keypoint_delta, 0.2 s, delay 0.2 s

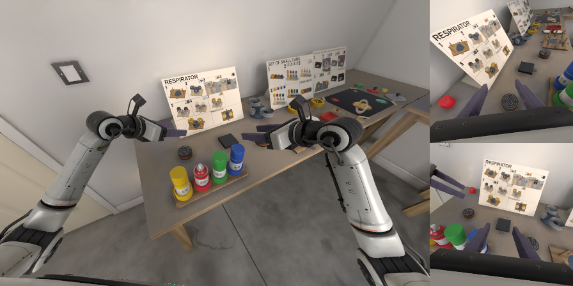R 139 344 401, -46 57 68, 83 0 56, 64. L -162 377 461, 43 60 67, 84 0 -54, 78. Base. Head 6 45. Camera 532, 0 70 71, 100 0 0

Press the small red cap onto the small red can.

R500500500 L427525553486499525474498504 B500500500
